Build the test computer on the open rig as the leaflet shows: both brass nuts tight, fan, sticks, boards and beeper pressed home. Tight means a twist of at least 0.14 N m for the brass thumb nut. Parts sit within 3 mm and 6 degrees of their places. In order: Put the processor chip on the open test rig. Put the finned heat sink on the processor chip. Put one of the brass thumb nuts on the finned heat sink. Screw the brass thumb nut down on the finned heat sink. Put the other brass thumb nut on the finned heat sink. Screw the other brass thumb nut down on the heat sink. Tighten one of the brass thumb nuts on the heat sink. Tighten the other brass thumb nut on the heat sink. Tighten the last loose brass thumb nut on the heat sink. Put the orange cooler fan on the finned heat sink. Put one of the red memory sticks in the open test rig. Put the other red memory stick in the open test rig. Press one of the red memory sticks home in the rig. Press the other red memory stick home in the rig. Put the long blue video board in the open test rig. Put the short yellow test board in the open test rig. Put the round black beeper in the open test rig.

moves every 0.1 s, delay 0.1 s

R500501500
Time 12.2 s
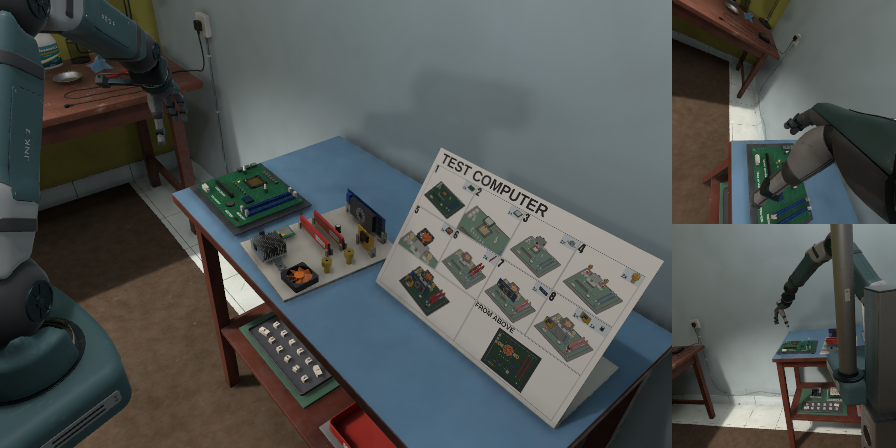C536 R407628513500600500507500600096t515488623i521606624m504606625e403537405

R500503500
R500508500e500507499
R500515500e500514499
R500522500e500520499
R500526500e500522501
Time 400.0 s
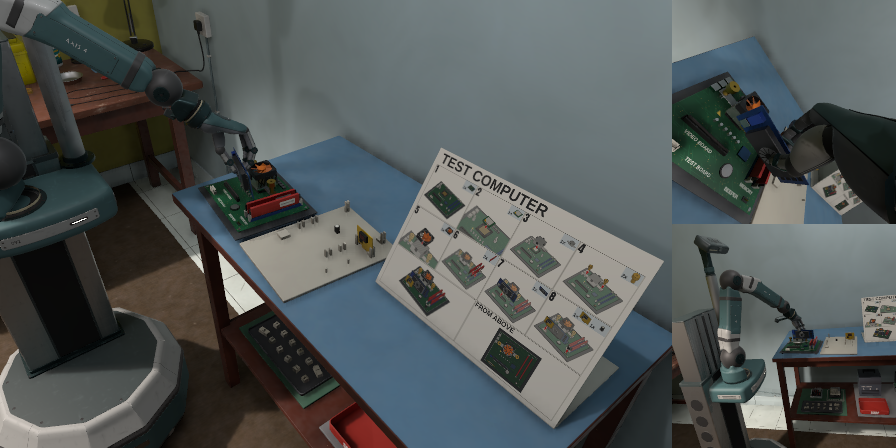C536 R443651510520595476588494548008t515535624i520558625m505557625e334557496

hold
R488509513498495503500
R478518525496490506500
R477522527496489506500
R483522520497492505500
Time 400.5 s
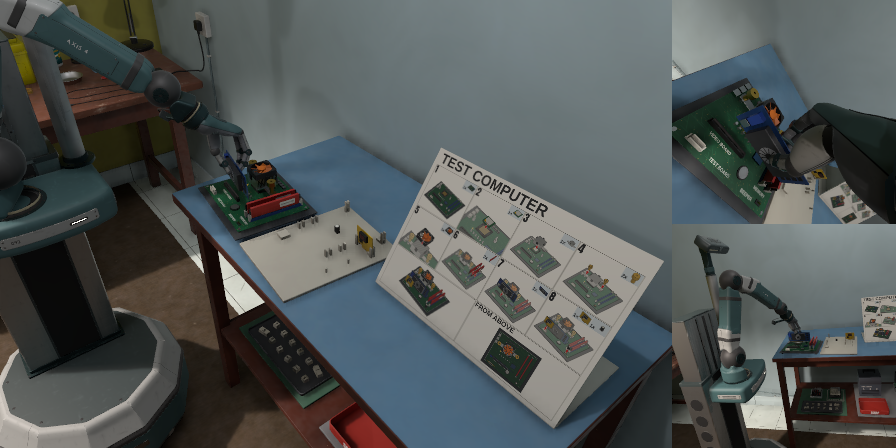C536 R437656517517595474583501556008t515535624i520558625m505557625e334557497

R491515511498496503500
R497506505
R499501503500499500500
hold
hold
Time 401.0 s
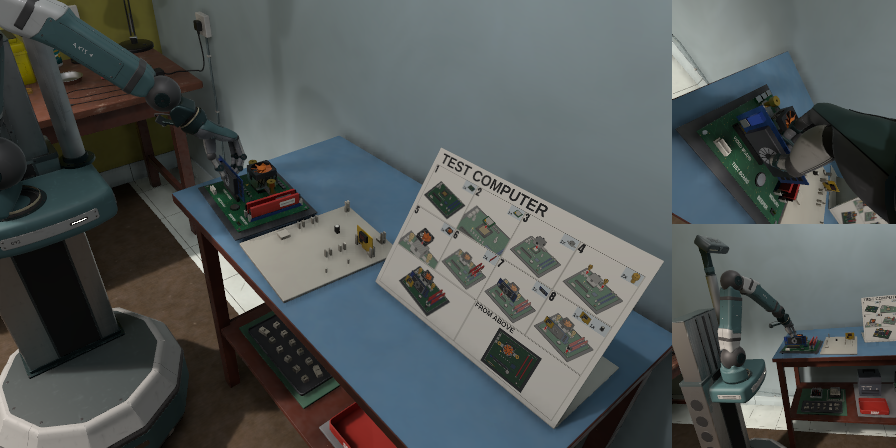C536 R434661521515595472579505561008t515535624i520558625m505557625e336557498

R500501501
R501502502
hold
R500503501
R500503500
R500503500
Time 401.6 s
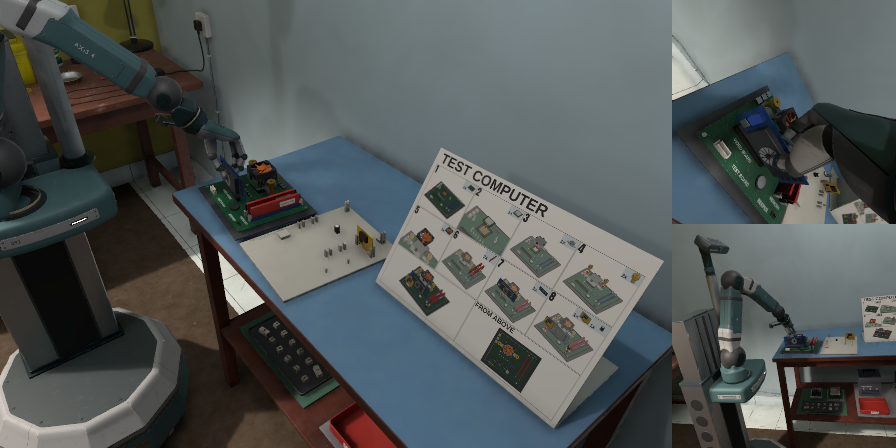C536 R434661521515595473579505561008t515535624i520558625m505557625e336557498

R500503500t499519493
R499503500
hold
hold
R500501500
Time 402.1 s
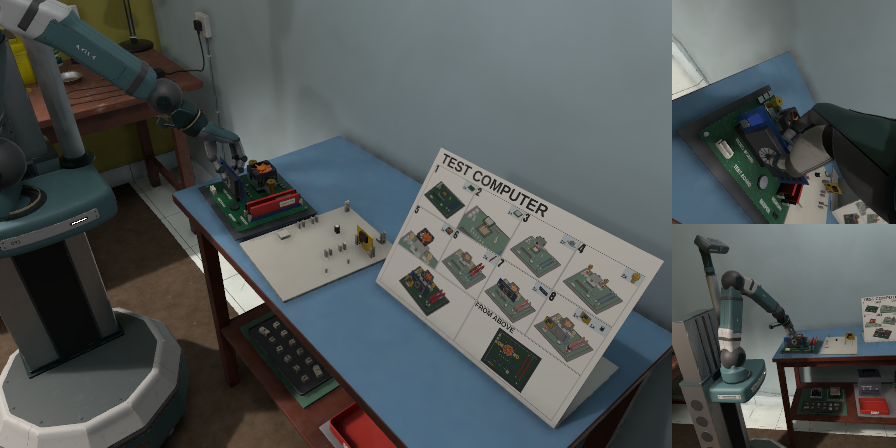C536 R434662521515595473579505561008t515535624i520558625m505557625e337558498

hold
hold
R500501500
R500502499
R500503499
R500503500
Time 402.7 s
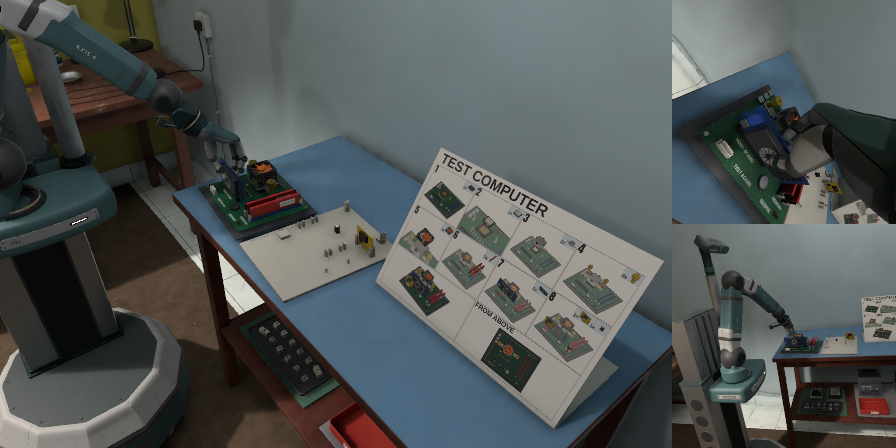C536 R434663521515595472579505561008t515535624i520558625m505557625e337558498

R500503500
R500503500
R500503500
R499504500
hold
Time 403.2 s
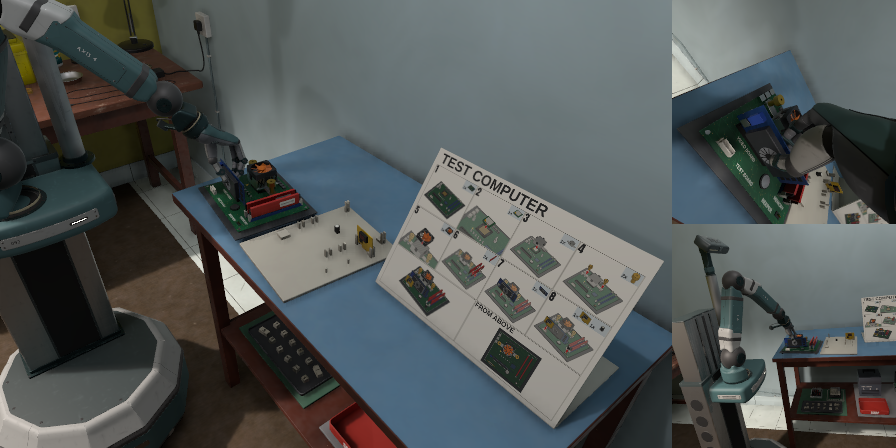C536 R434664521515595472579505561008t515535624i520558625m505556625e338558499

hold
hold
R500505501t501532485i500483493m500486493
R500510501t505546471i499472485m500480488
R500513501t507550465i498470483m501479487
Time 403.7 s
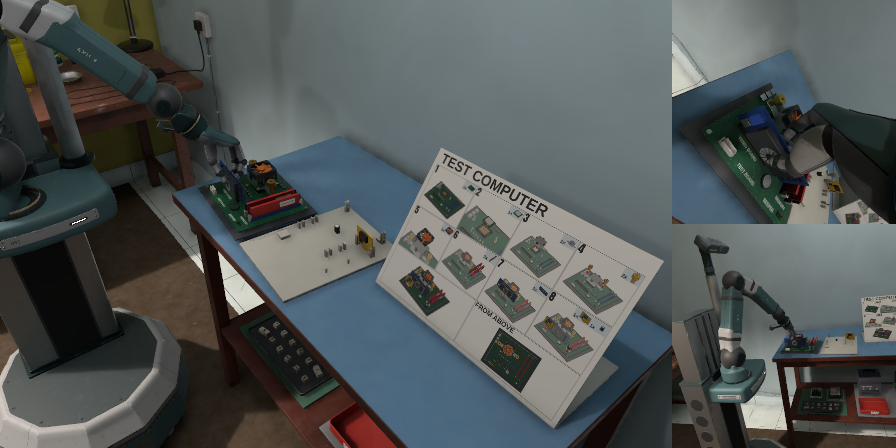C536 R434664521516595473579504561007t515535624i521557625m504556624e338558499

R500516501500500501500t509550466i498468481m501482491
R500516501
Rm502483491
hold
hold
R500510501
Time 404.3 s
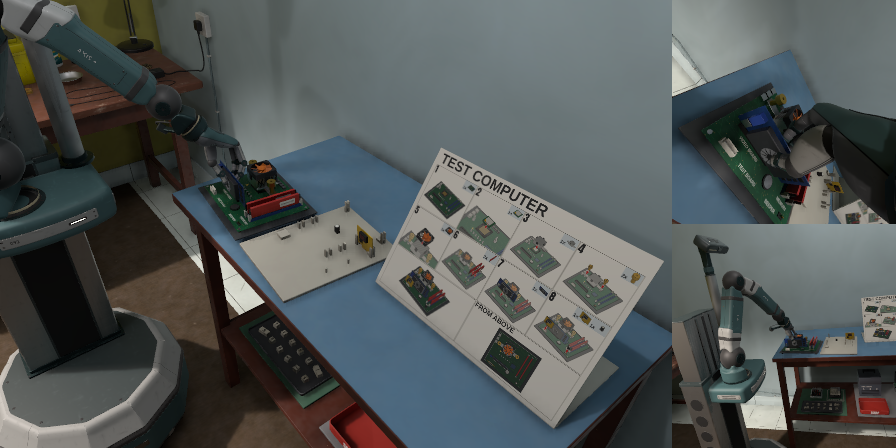C536 R434665521517595473579503561006t514535624i520556624m502555624e339558499

R500505501
R500501501
R500497501
R500497501
hold
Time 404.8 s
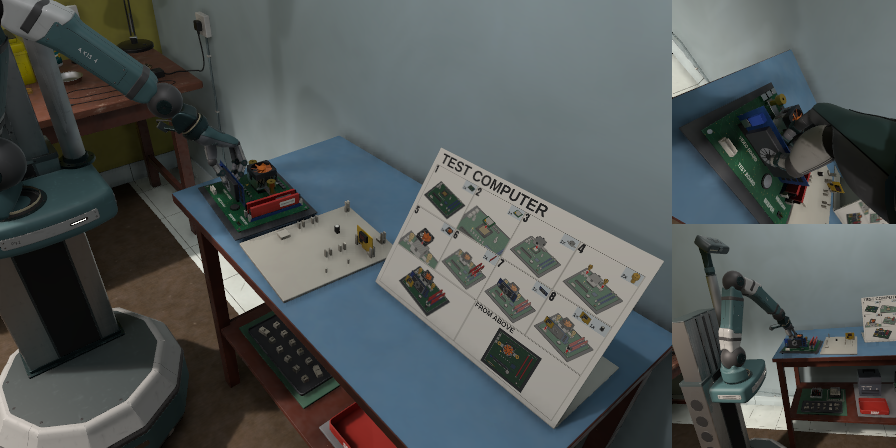C536 R434665521515595472579505561006t515535624i520557625m502555624e338558499

hold
R500499501
R500501501t506541478i499475487m503487493
Rt501515495i500491497m501495498
Rt500499500i500501500m499501500
R500502501t500497500i500503500m498503500
Rt500496500i500505500m499505500
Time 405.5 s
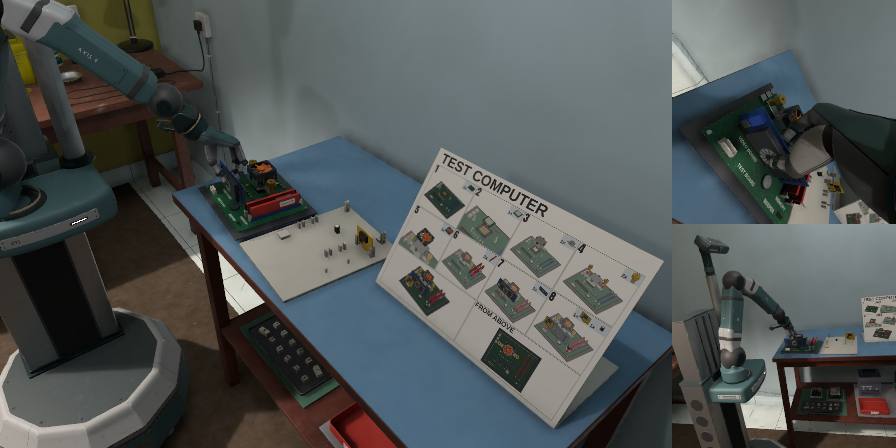C536 R434665521515595473579505561010t515532625i521558625m502556625e338558499

Rt501493499i500510500m500511500
R500501500i500508500m501508500
R500501499t500497500i500503500
R500500499t500501501m502501501
R500495499
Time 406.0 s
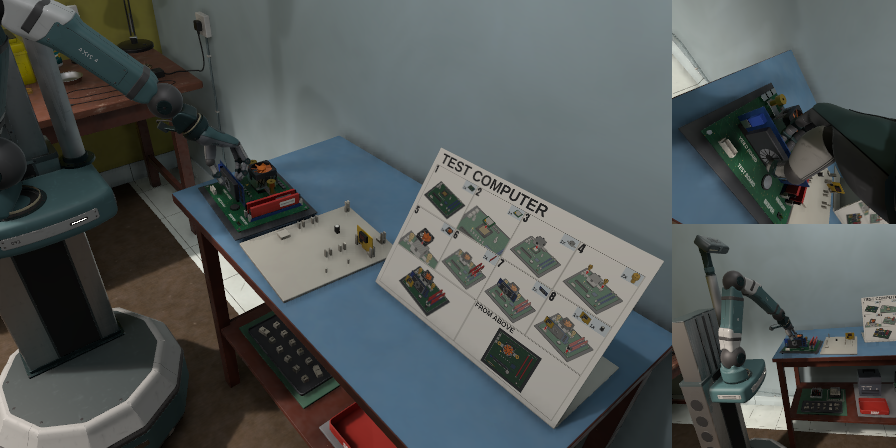C536 R434665521515595472579505561026t515525624i521567625m503566625e338558499

R500488500
R500480500
R499476500
R499484500
R500495500
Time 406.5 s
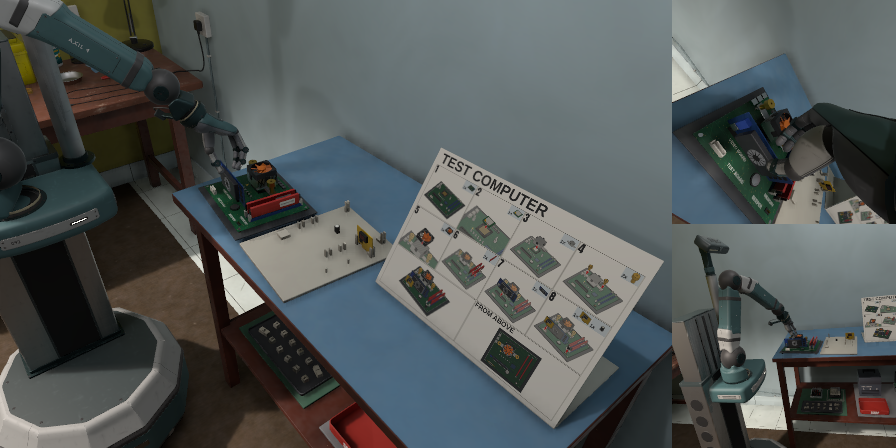C536 R434656521516595473579505561024t515527625i521566625m504566625e334557498

hold
hold
Ri501501501
Rt499496501i500506502m500497498
Rt499484502i498519503m500484486
Rt500471500i496531500m501477466
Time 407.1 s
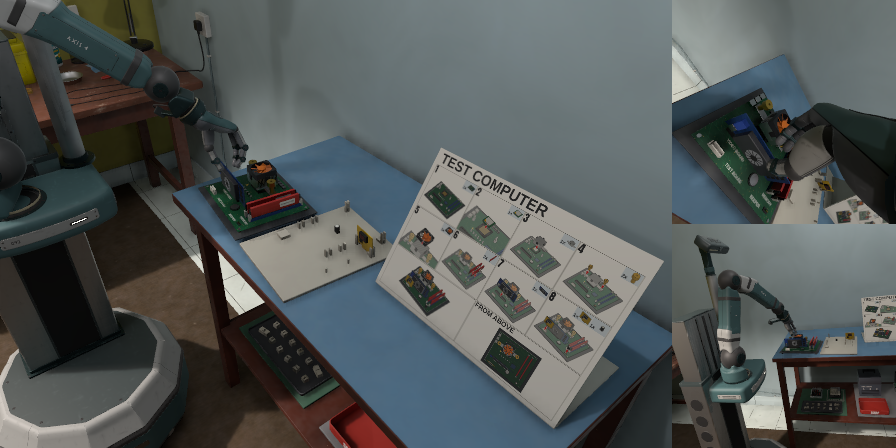C536 R434655521515595472579505561025t515526625i521568626m504565625e333557497

Rt500467497i495531496m502482456
Rt500475496i496521495m501493469
Rt500486497i498510497
Rm500500495
Rm500501496
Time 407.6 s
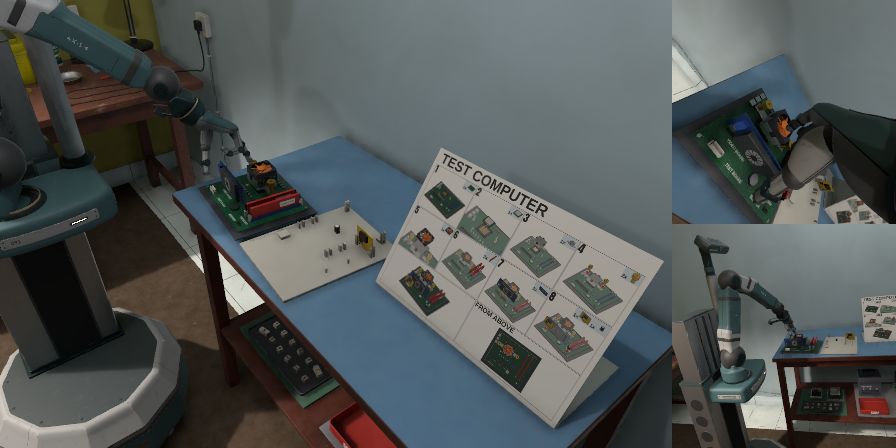C536 R434655521515595472579505561070t515489623i515605624m506543579e333557497

hold
hold
B502500501
B510500501
B522500500
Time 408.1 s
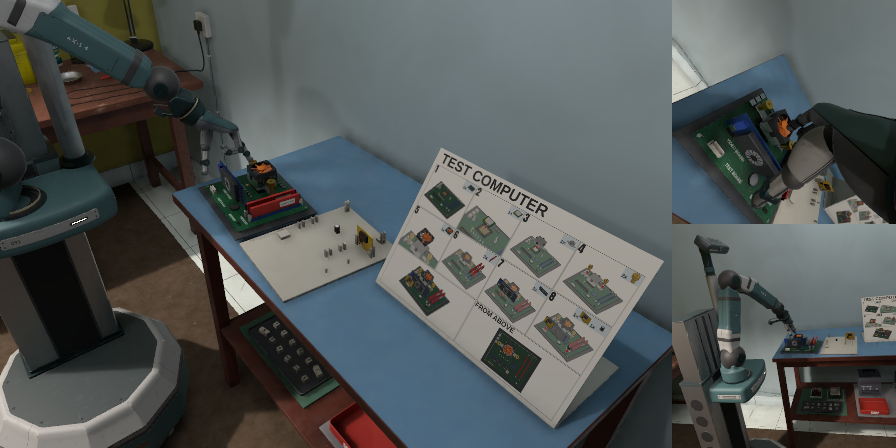C536 R434655521515595472579505561072t515487623i515606624m506544575e333557497

B535500500
B546500501
B555500502
B561500502
B564500501
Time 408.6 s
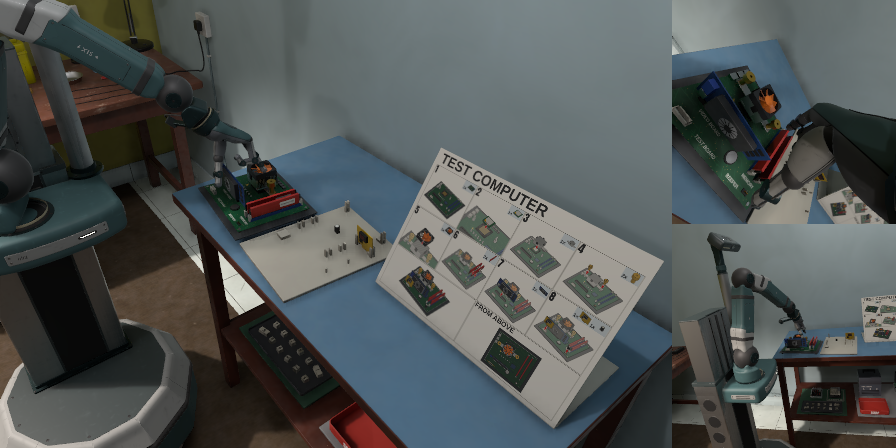C536 R446655505515595472579505561072t515487623i515606624m506544575e345557482

B565500501
B564500500
B560500500
B554500500
B545500500
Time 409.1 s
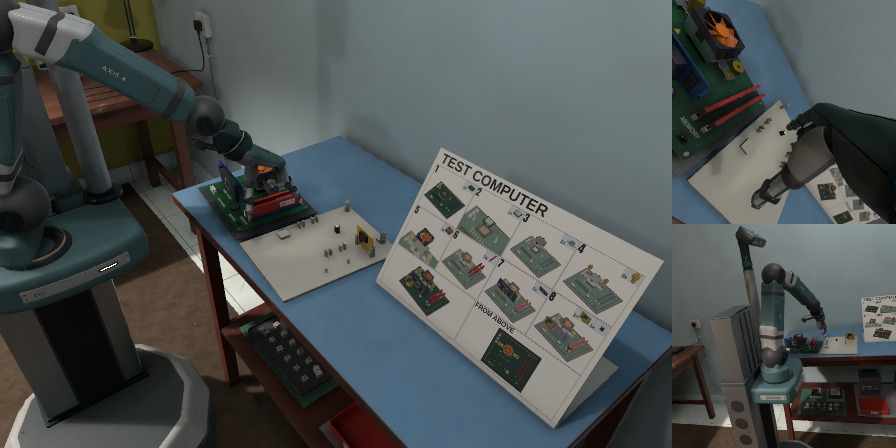C536 R467655479515595473579505561072t515487623i515606624m506544575e366557455

B535500500
B522500500
B510500500
hold
hold
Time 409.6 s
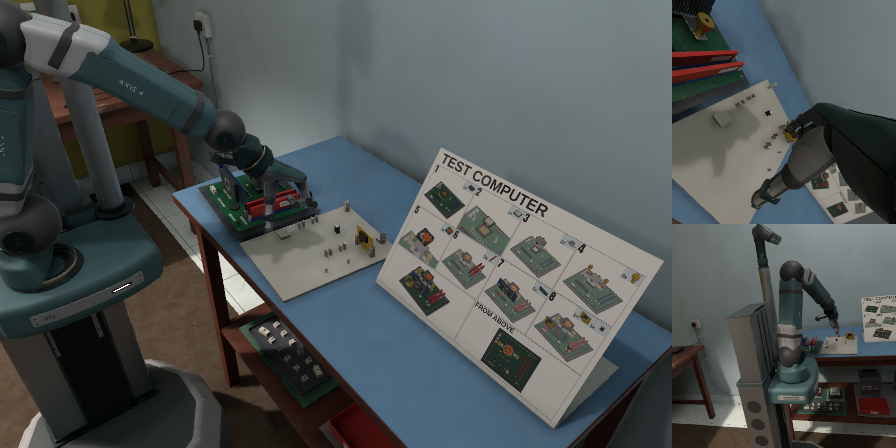C536 R477655466515595473579505561072t515487623i515606624m506544575e376557442

hold
hold
hold
hold
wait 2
R524504503501502500500t500516502i500484502
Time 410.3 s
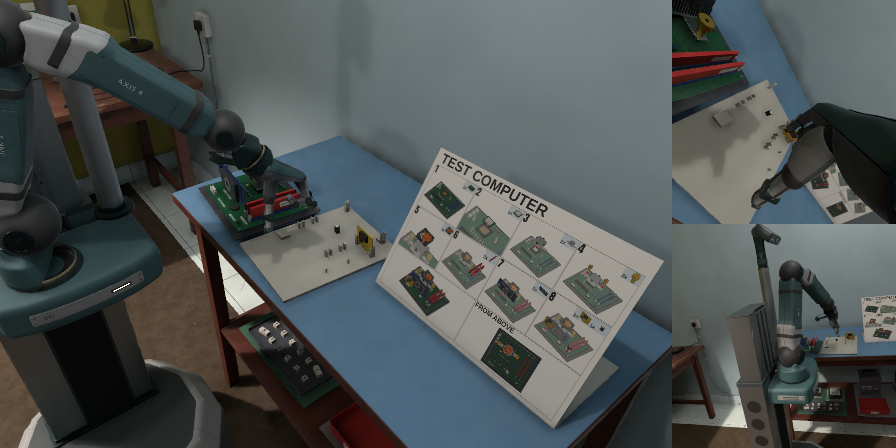C536 R477655466515595473579505561072t515487623i515606624m506544575e375557442

R549507506502504499500t500518502i500483502
R561511507503505499500t500515501i500485501
R559510507503505499500t500511500i500489500
R558508507503504499500t500511500i500489500
R555508507503504499500t500513500i500489500
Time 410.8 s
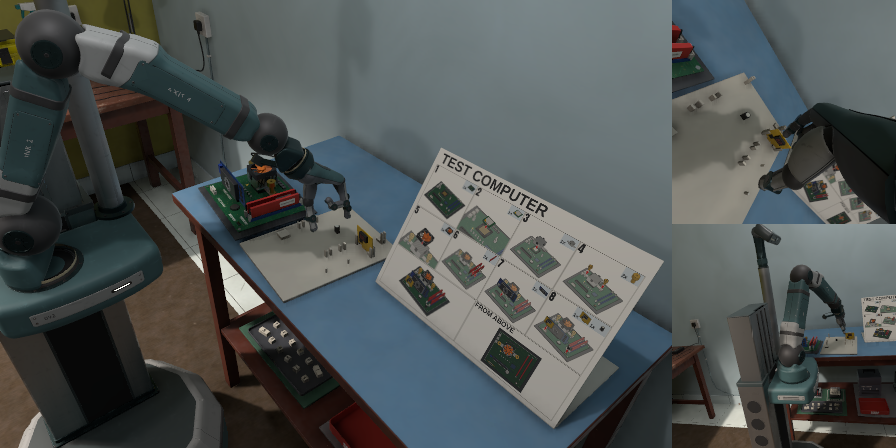C536 R499658469514596475583502556044t515506625i515587626m506544575e395563446

R535506505t500511500i500489500
R512503502t500509500i500488500
R501500500t500509500i499489500
R500501499500500499500t500509500i499494500
Rt500504500i500496500
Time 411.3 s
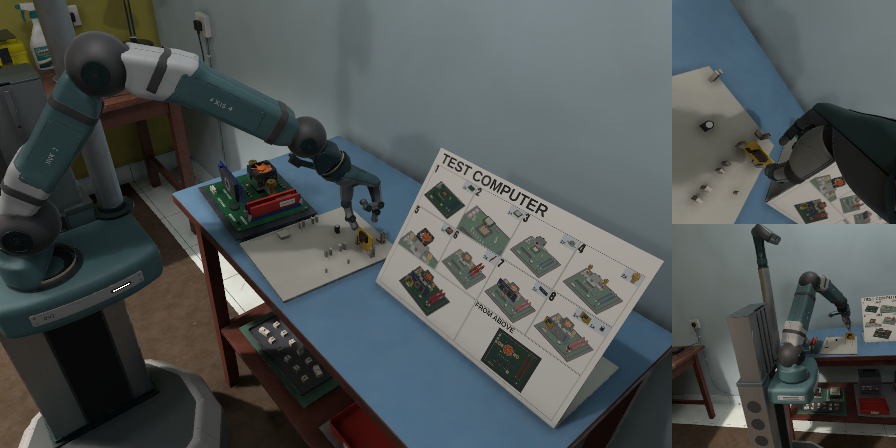C536 R514660471514596477585501553019t515522625i515569626m506543575e407571448

R500502499i500497499
R499510499t500502500i500499500
R499518499
R499519499500499499500
R499514499
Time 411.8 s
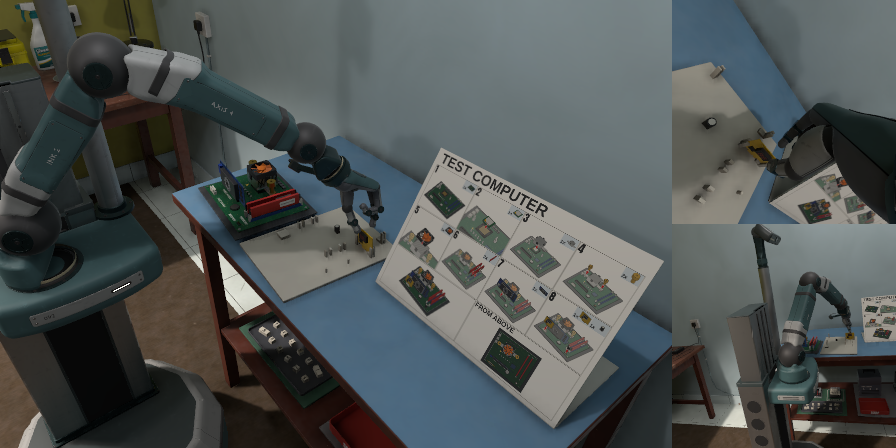C536 R514664470514596477585500553012t515528625i515566626m506543575e408571448

R499510500500500500500
R500509500
R500506500
hold
hold
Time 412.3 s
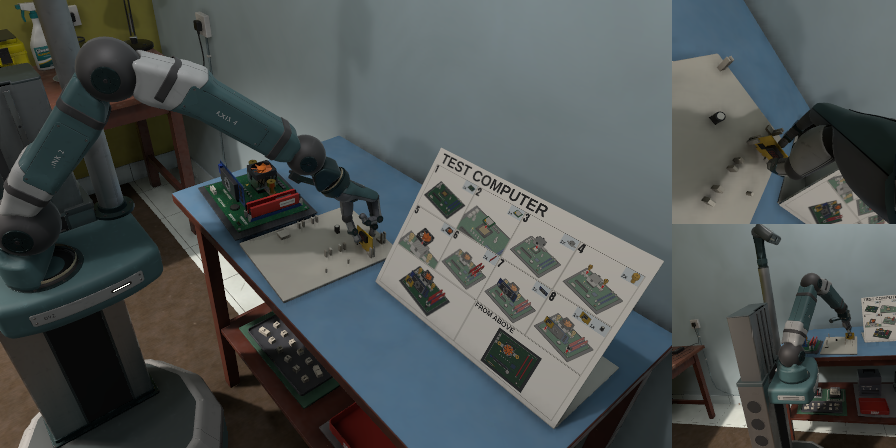C536 R514669470514596476585500553011t515528625i515566626m506543575e410573449

Rt500506500i501493500
hold
Rt500506499i501492499
Rt500506499i500493499
Rt500505500i500494500
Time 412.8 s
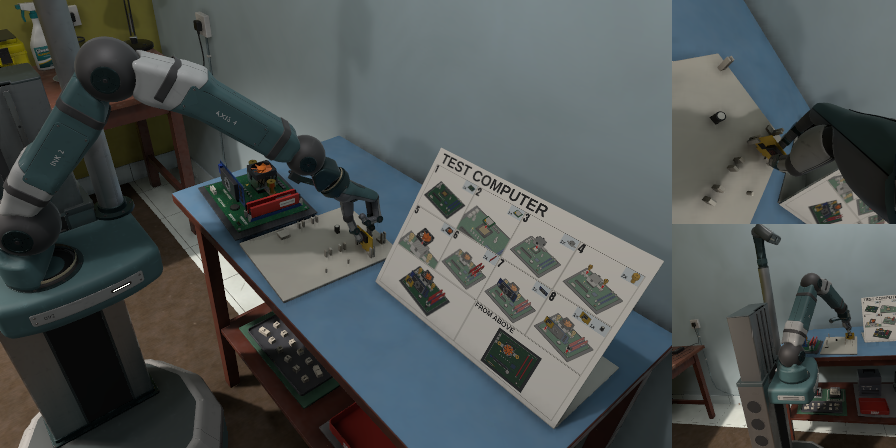C536 R514669470515596476585500553001t515535624i516558626m506543575e410573449

Ri500498500
Rt500501499i500497498m500500499
Rt501506497i502492496m500500497
Rt501511495i502487495
Rm501500497
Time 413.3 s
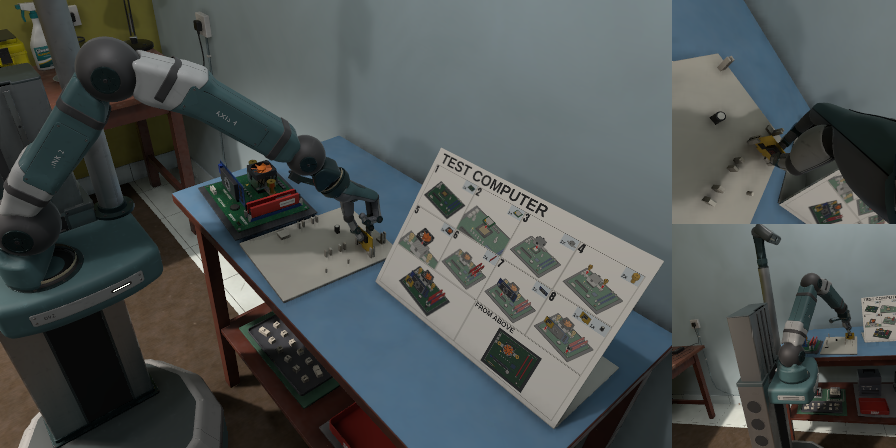C536 R514669470514596476585500553000t515537624i516556625m506544573e410573449

Rm501500497
Rm500500497
Rm500500497
Rm500500497
hold
Rm500500497
hold
Rm500500497
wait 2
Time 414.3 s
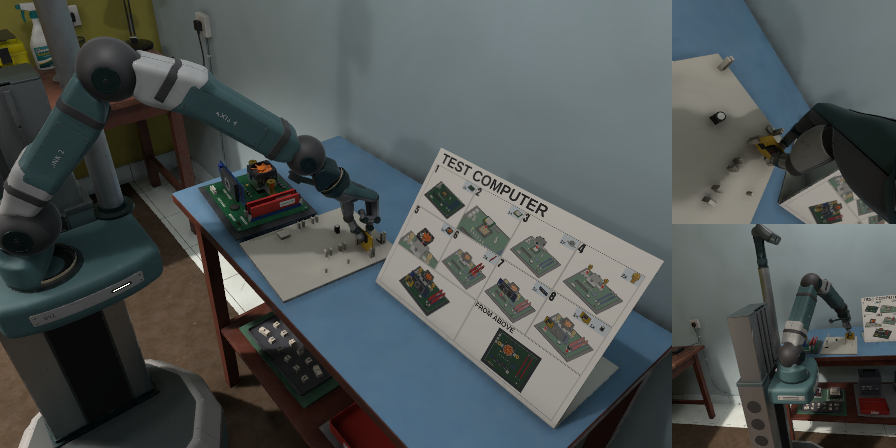C536 R514669470515596476585500553000t515537623i516555625m507544565e410573449

Rm500501498
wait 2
R500494500
R500486500
R499476500
R499468500
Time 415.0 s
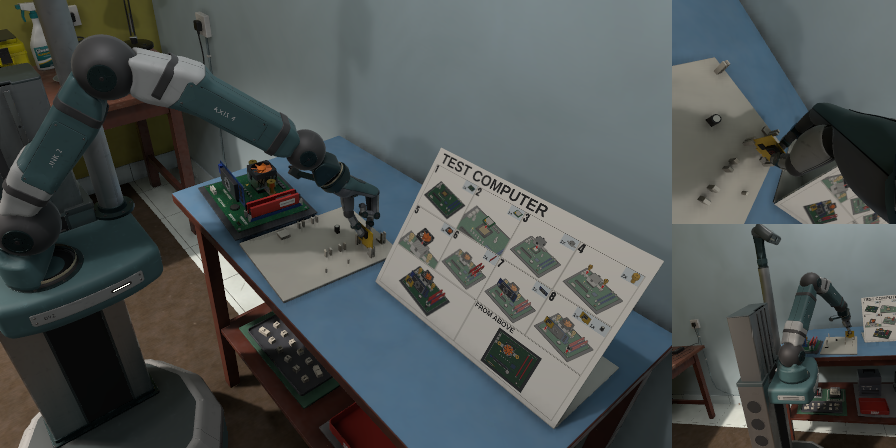C536 R514665470514596476585500553000t515537623i516555625m507545563e409572449

R500460500
R500459499
R500474499
R500491500
hold
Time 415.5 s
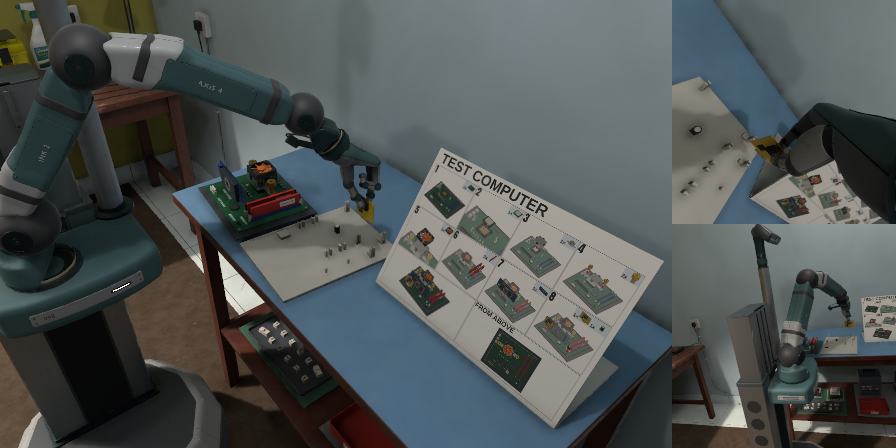C536 R514648470515596476585500553000t515537623i516555625m507545562e402568447

hold
hold
B494500501
B484500500
B472500500
B462500499
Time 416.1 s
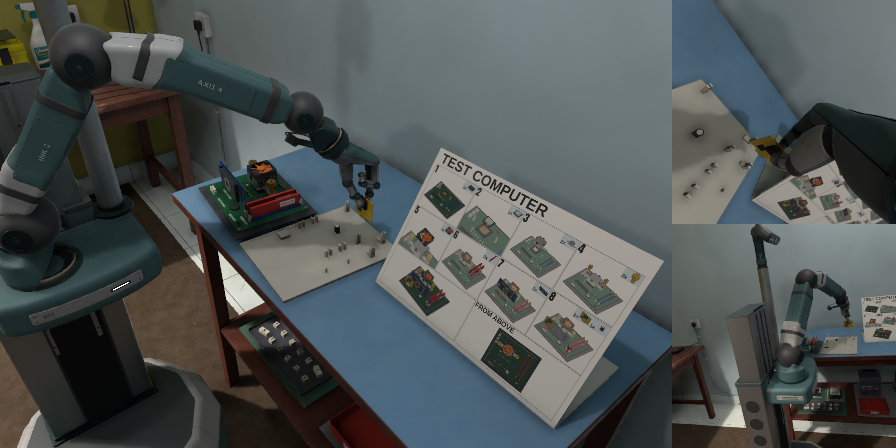C536 R512649473514596477585500553000t515537623i516555625m507545562e401568450

B453500499
B445500499
B438500500
B434500500
B433500499
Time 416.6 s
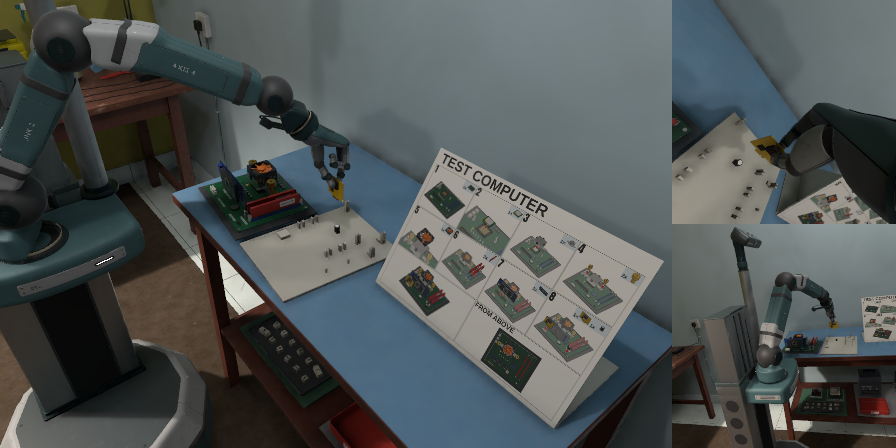C536 R494648496514596477585500553000t515537623i516555625m507545562e380568476

R500501499 B433500499
B435500499
B439500500
B445500500
B453500499
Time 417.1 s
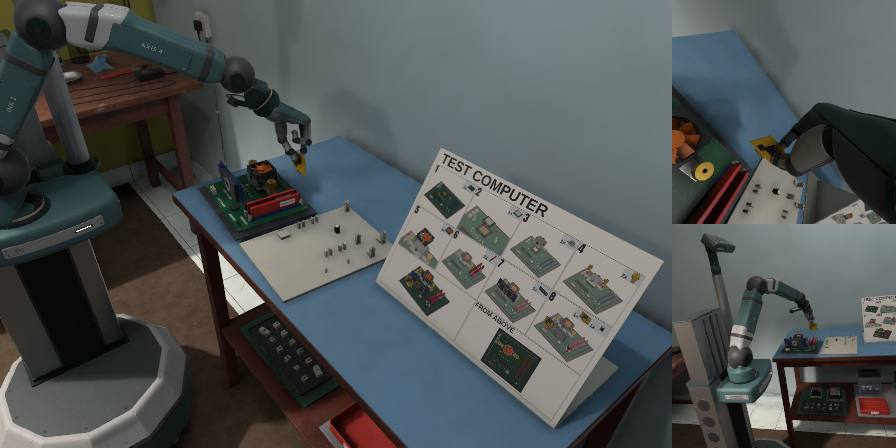C536 R475648520515596476585500553000t515537623i516555625m507545562e363568497

B462500499
B473500500
B485500500
hold
hold
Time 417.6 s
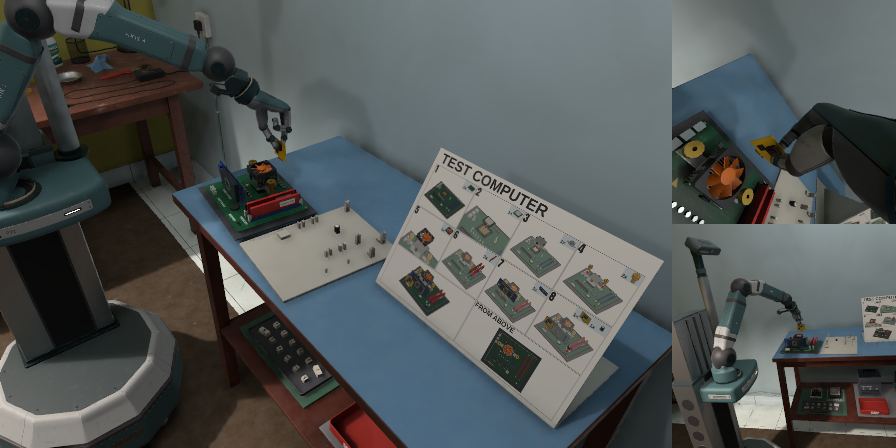C536 R464648535515596476585500553000t515537623i516555625m507545562e352568512

hold
hold
hold
hold
R479498495
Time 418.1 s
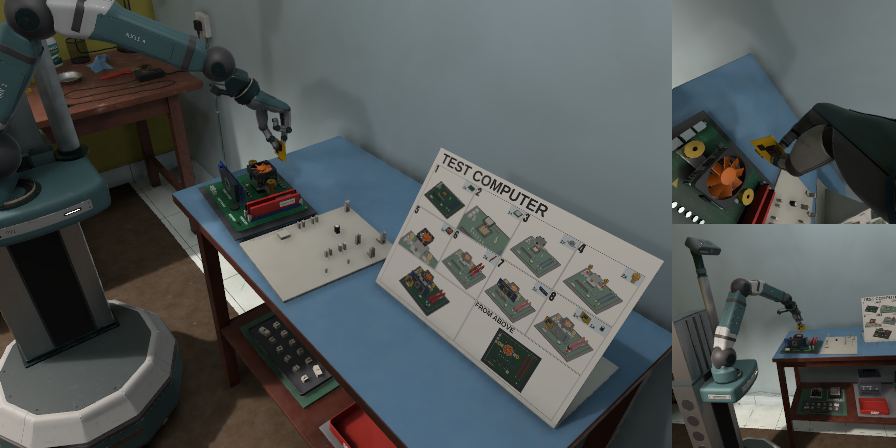C536 R464648534514596476585500553000t515537623i516555625m507545562e352568512

R459496491501501499500
R449496489
R449500489501501500500
R450502489501501501500
R449502489501501500500t502511497
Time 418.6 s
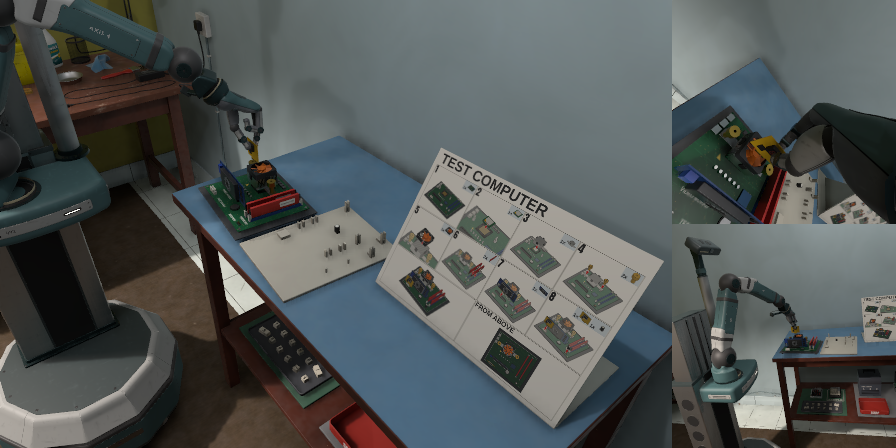C536 R445647530516596477586498551000t515537623i516555625m507545562e336559508

R452509489501501500500
R457519490
R472533493500501501500
R487542497
R497531499
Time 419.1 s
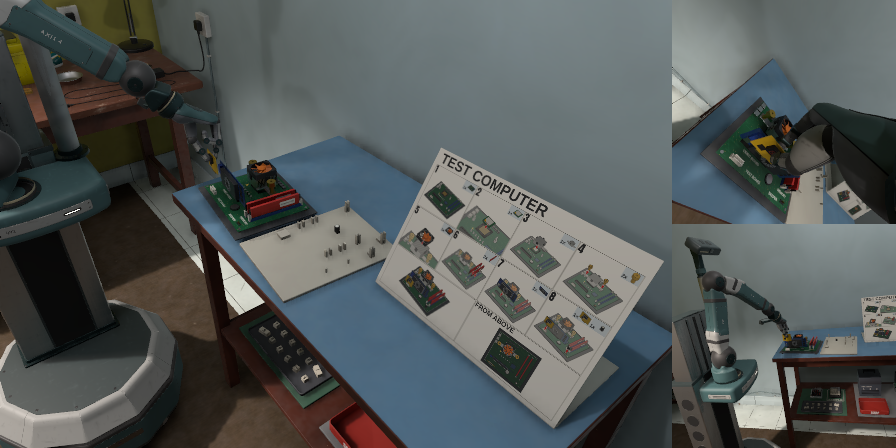C536 R422654525516596478587497550000t515537624i516555625m507545562e319555505

R499512500
hold
hold
hold
hold
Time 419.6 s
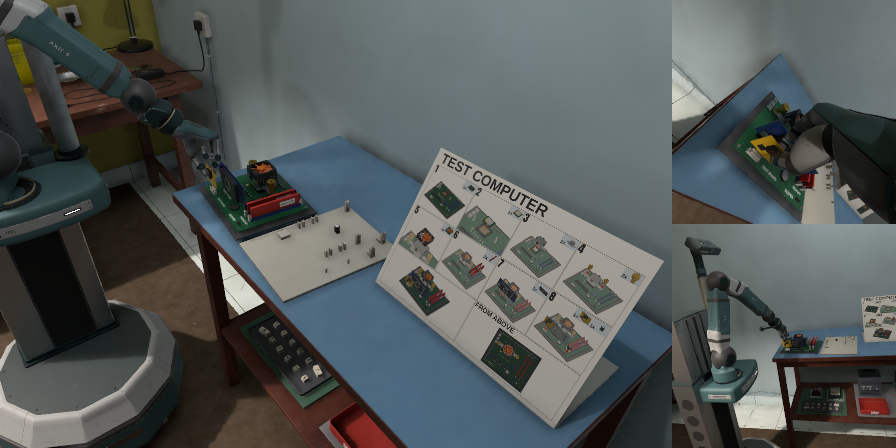C536 R421662525515596478587497550000t515537624i516555625m507545562e323556506

R500503500
R500505500
R499505500
R499504500
R500503500
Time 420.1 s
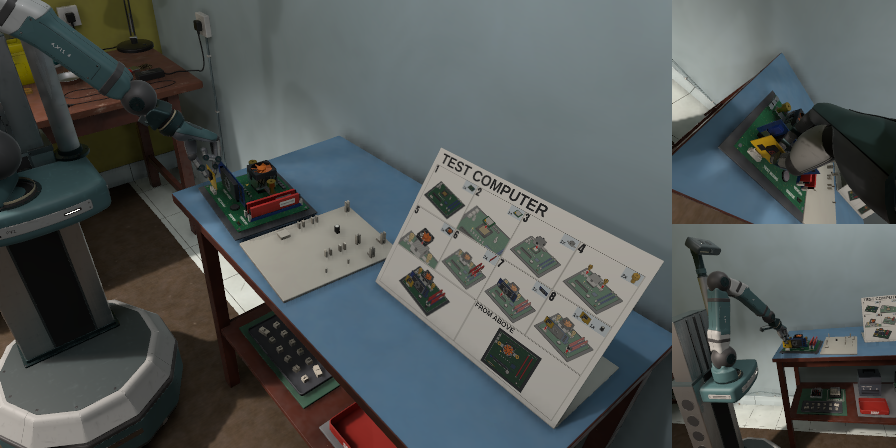C536 R421663525515596478587497550000t515537624i516555625m507545562e324556506

R500504500
R500505500500500500500
R500506500
R500505500
hold
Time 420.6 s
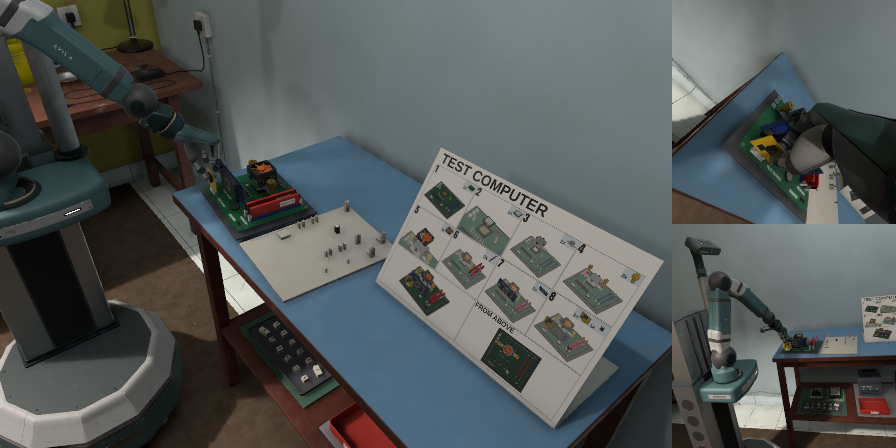C536 R421665525515596478587498550000t515537624i516555625m507545562e325557506

hold
hold
R500504500t503517493i503483492m500500501
R500506500t503520492i504480491
R500508500t503521491i504479490
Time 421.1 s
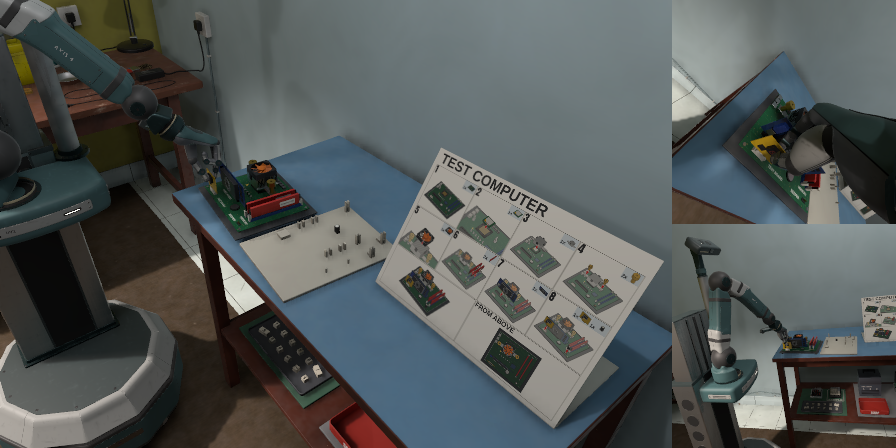C536 R421666525515596478587497550000t515538624i516554625m507545563e326557506

R500510500
R500510500m500500499
hold
hold
R500503500
R500497500
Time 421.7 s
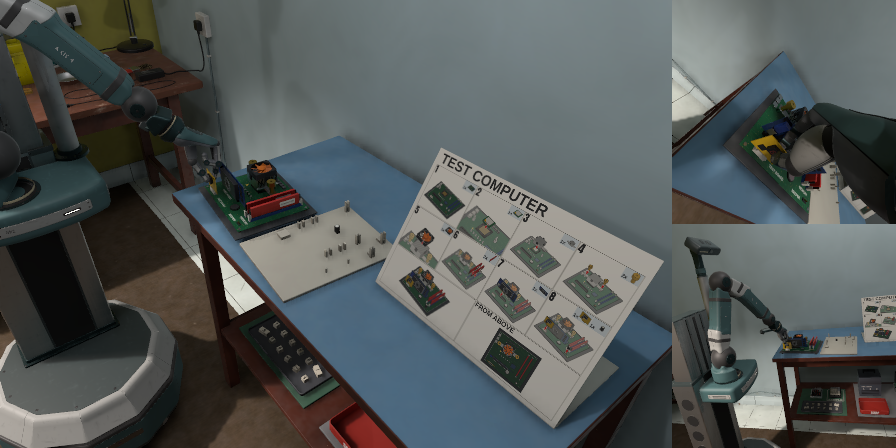C536 R421666525516596479587497550000t515538623i517554625m507545563e327557506

R500497500
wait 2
R500500500
R500502500t501516494i502484493
Rt500506498i500494498
Rt500499500i500501500
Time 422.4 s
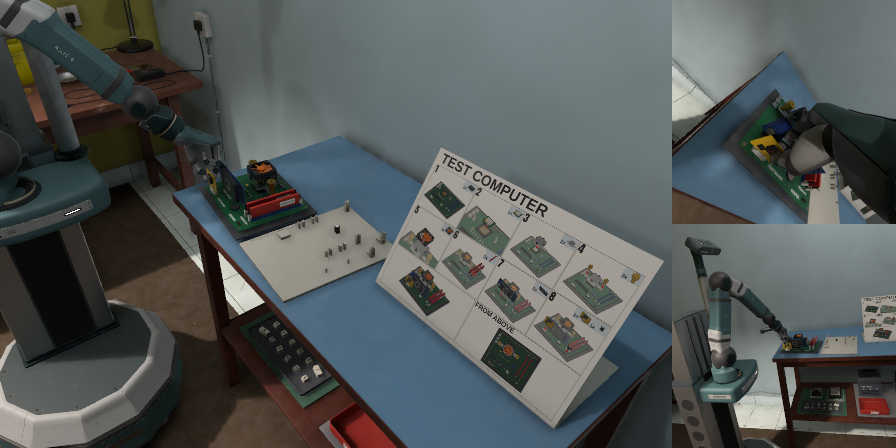C536 R421666525515596478587497550000t516537624i516554625m507545562e326557506

R500502500t500497500i500503500
Ri500503500
hold
R500500500
R500493500i500503500
